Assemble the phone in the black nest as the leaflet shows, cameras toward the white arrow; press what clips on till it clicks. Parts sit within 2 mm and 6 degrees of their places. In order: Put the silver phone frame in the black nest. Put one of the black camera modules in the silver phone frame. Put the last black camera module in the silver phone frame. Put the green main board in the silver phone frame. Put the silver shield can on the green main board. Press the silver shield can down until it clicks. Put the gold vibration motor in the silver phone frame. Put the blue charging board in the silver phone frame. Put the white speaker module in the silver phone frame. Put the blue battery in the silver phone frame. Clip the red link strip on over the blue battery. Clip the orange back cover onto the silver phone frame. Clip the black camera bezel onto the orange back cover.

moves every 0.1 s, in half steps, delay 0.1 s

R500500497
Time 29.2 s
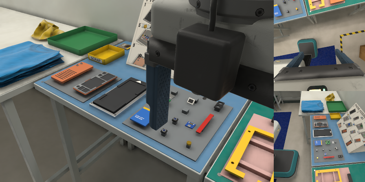C533 R516540286501600500571499430110e427450287

B504500500
B513500500
B525500501
B535500501
B538500501
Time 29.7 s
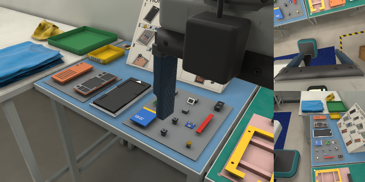C533 R520540291501600500571499430110e431450291

B535500501
B526500502
B514500502
hold
hold
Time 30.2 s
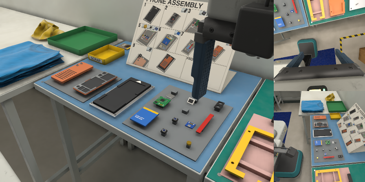C533 R530541300500600499571499430110e442450301

hold
R502502501
hold
hold
hold
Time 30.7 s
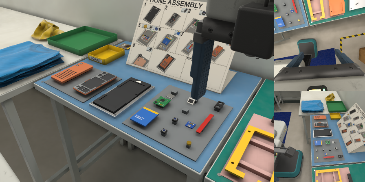C533 R529541300501600500571499430110e442450302

R490508518500500500474 B500500500
R479518540
R464528567
R454534584500498500500
R446540599
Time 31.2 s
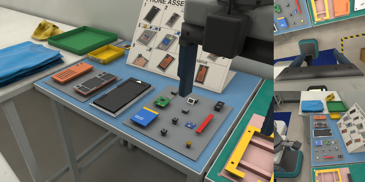C533 R523546312501600499571499430089e438449304

R441542608
R439542614
R438542615502498501500
R438540615
R438540615502498501500
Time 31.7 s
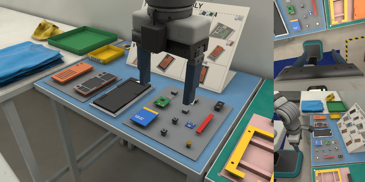C533 R510555337501600499572499431084e435449308

R438540615502498501500
R436540617
R439540617502498501500
R438540615
R439542617502496501500
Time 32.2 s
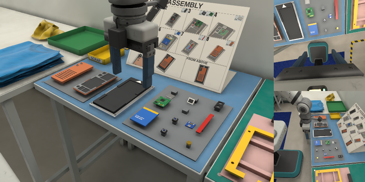C533 R494565366500600499573499432084e438450317

R438542618
R439542617
R438544615503498500500
R439546614
R441548615502496501500
